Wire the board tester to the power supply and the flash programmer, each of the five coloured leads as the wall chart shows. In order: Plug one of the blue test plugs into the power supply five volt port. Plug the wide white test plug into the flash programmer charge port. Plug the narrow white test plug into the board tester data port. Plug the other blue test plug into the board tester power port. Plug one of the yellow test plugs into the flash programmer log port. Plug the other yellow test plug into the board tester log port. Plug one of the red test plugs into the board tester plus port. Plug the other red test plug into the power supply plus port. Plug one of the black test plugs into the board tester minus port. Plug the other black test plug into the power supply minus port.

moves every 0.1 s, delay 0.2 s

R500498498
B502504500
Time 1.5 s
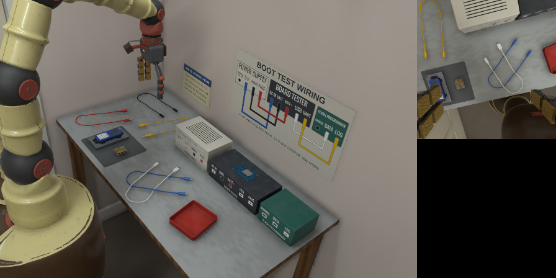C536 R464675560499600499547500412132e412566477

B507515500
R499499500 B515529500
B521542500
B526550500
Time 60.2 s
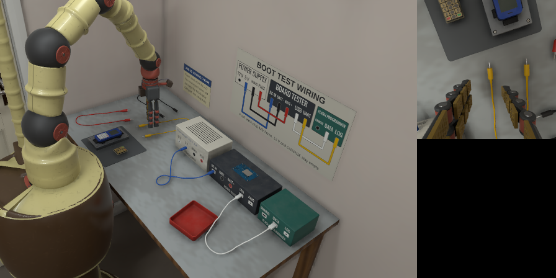C536 R455743610500600499456501590050e424594549

hold
hold
R500499499
R500500499500500500477
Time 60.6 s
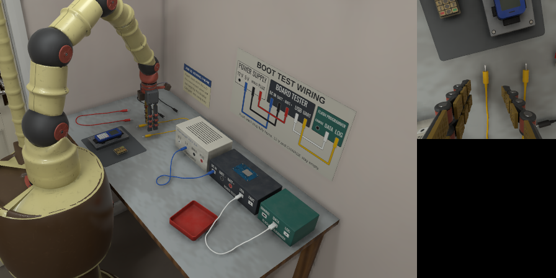C536 R455746610500600500454500589050e425595550

R501507499
R502514499
R502523499500501500500
R501527499
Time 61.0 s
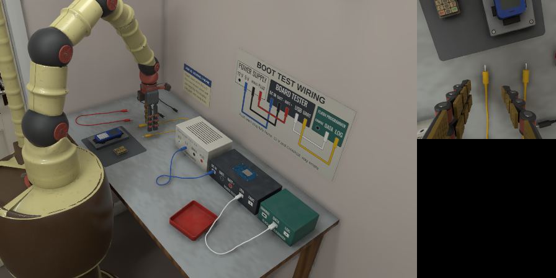C536 R455747610500600500454500589050e425596551

R500524498
R500515499
R500505499
hold
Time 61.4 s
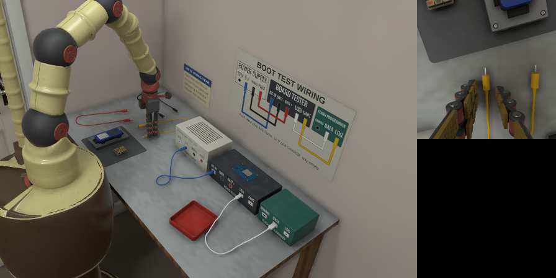C536 R456758610500600499455500589027e428603556

hold
R499499498500501500473
hold
hold
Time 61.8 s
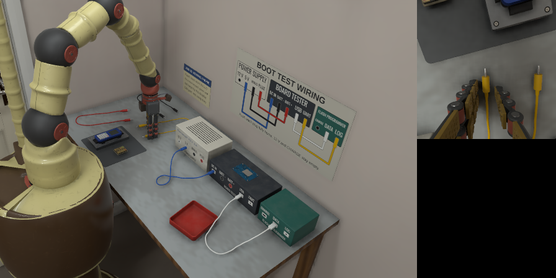C536 R456759610500600500455500589027e428603556

hold
hold
hold
hold
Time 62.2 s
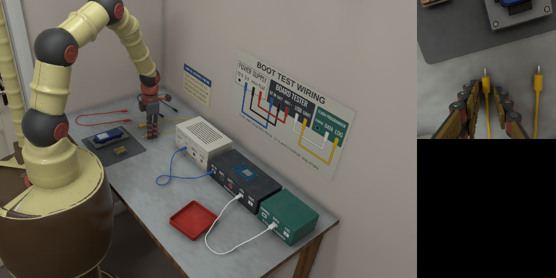C536 R455760610500600500456500590021e428603556

R500498499
hold
hold
hold
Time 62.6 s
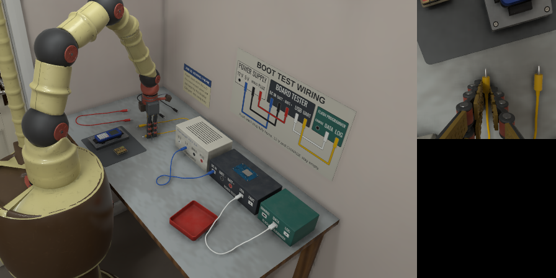C536 R455760610500600500456500590011e428603556

hold
R500490498
R500480497
R503464494501502500500
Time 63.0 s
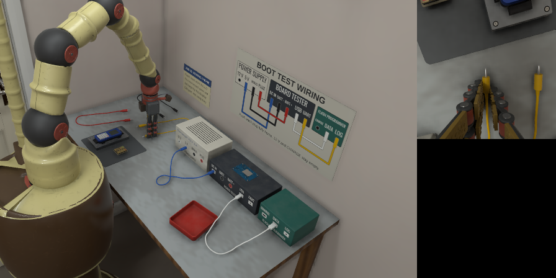C536 R455760610500600500456500590010e428603556

R505452488500504500500
R508441484500507500500
R509437481499510500500
R510435480499515501500
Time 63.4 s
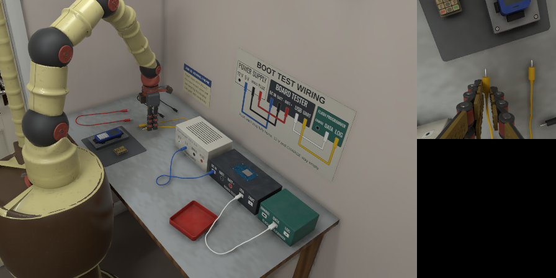C536 R457745607500600501459500591010e426595549

R510434480499519501500
R511435479499522501500
R512436476499524500500
R515440470499525500500
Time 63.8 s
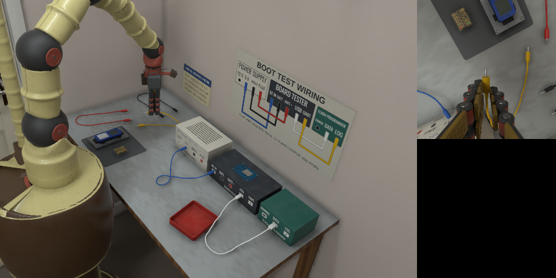C536 R461720600500600501480499598010e421581534

R519444463499525500500
R523453456499525500500
R526461450499526500500
R529473445499526500500
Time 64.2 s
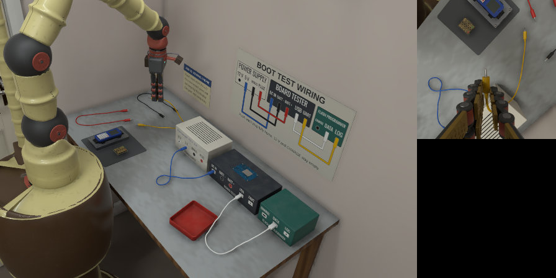C536 R467697588500600501513499599010e415571517

R531481442499526500500
R532490440499525500500
R532495439499525500500
R532498438498526500500
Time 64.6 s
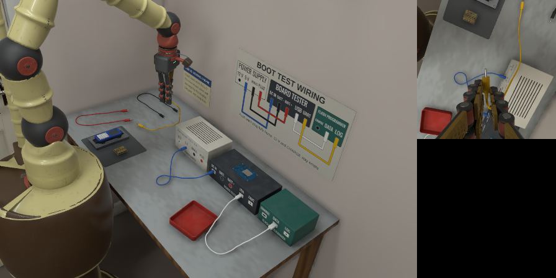C536 R480687563500600501551499586010e410567502

R532499438498526500500
R533499438498526499500
R532499438499526499500
R532498438499526499500
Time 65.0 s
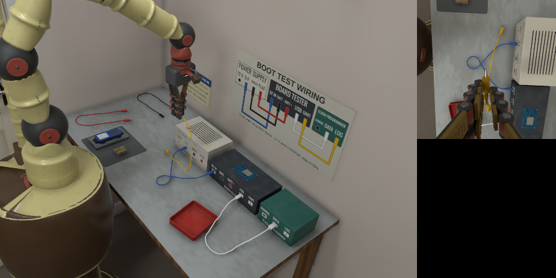C536 R490687542499600501575500567010e410566498

R532499438499525499500
R533499438498525499500
R534501439498526500500
R536504440498526500500
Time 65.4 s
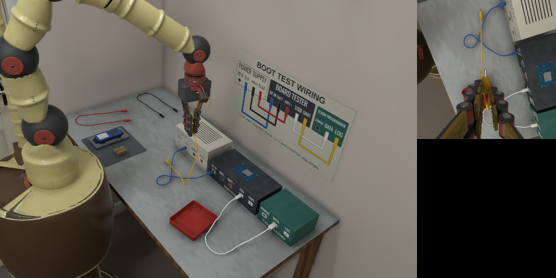C536 R504687515500600501594500533010e414567493

R537510442499526500500
R539517446499525499500
R540523451499525499500
R542530457498526499500
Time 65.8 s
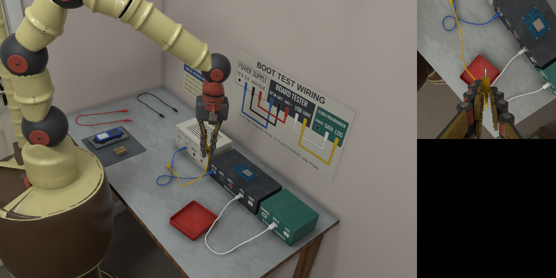C536 R516689495499600501600501502010e423568490

R543535463498526499500
R544541469499525499500
R543545474499525498500
R543547477499525498500
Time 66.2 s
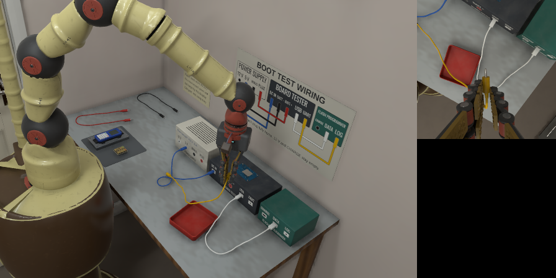C536 R533702478499600500595502468010e442576485

R542547479499524498500
R542546480500521498500
R540547481500519498500
R538546484500514499500
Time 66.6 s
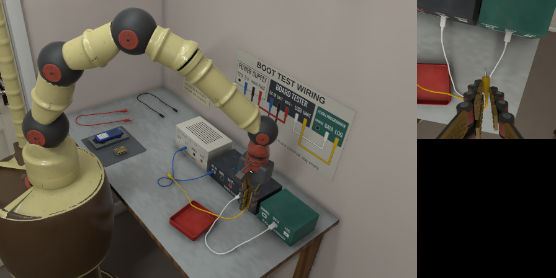C536 R550721468499600500579501438010e462590480

R535545488499510499500
R532543492499506498500
R528539496499504498500
R521530500500502498500
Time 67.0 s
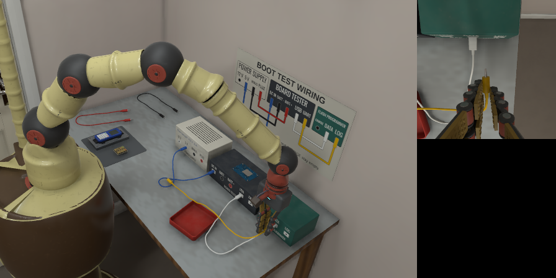C536 R565739462498600500566501425010e479607475

R515519504
R507508504
R502502502
hold
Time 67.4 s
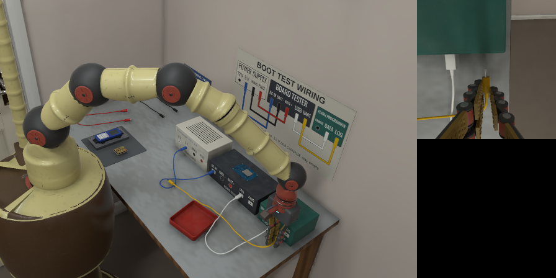C536 R573751462499600500565501424010e487620474

hold
hold
hold
R498498502
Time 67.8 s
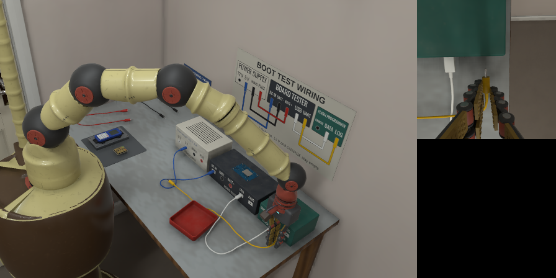C536 R574751462500600500565500424010e488621475

hold
hold
hold
hold
hold
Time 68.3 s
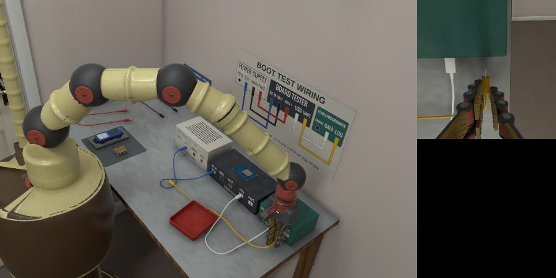C536 R574751462500600500565500424010e488621475

R501493496
R504487491
R508478485
R509474481
R511471478
R512470478
